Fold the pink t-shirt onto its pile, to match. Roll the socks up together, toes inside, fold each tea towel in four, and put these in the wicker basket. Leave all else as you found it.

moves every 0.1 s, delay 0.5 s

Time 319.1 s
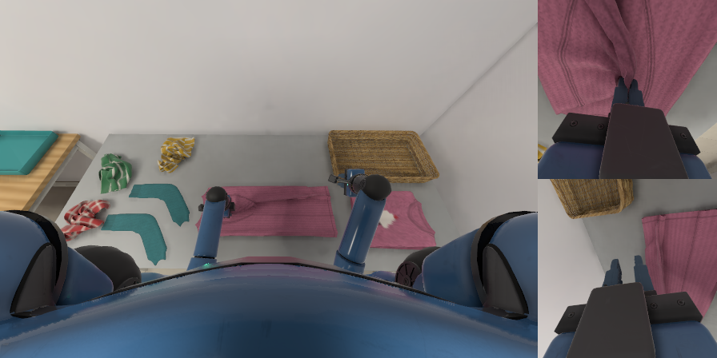C560 R574661343501582558499558418024e551653243 L449716326500600508501508400006e444653240 E500560

L501501497512498500500
L500501497509498499500
L500501498506499499500
L501501499503500500500
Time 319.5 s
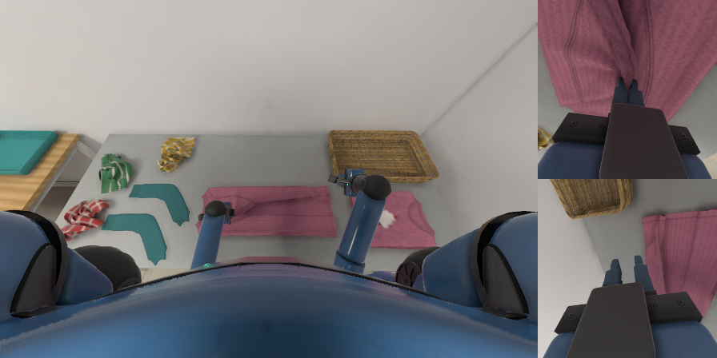C560 R574661343500582558499558418024e551653243 L450717324501595530505530405006e442651226 E500560

hold
L500500500
hold
hold
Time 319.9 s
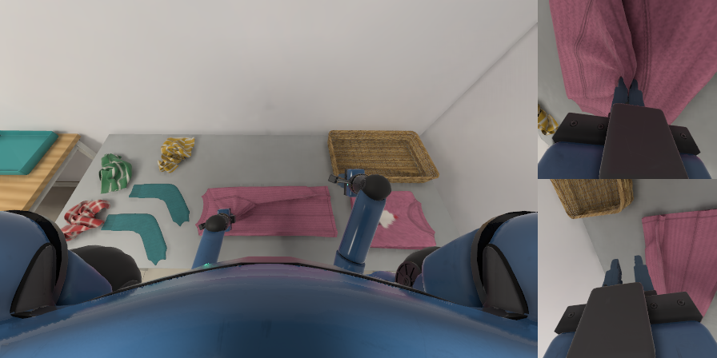C560 R574661343501582558499558418024e551653244 L450718323500589546508545411006e441648218 E500560

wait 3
L500498499500500500520
L499497498
L499497495
L500496493
L500495491
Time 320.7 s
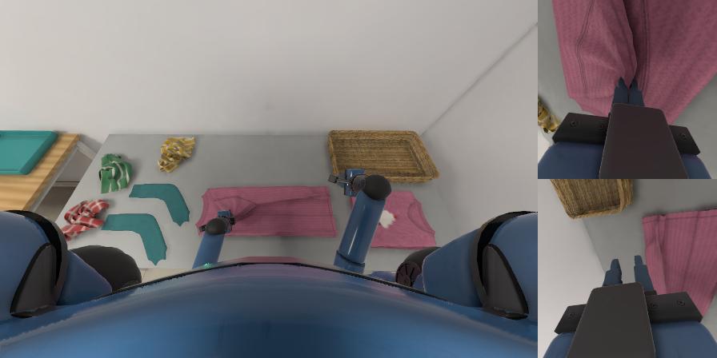C560 R574661343501582558499558418024e551653243 L451718323500588547508547412006e441648218 E500560

L500496490
L500495489
L500492489
L500488490
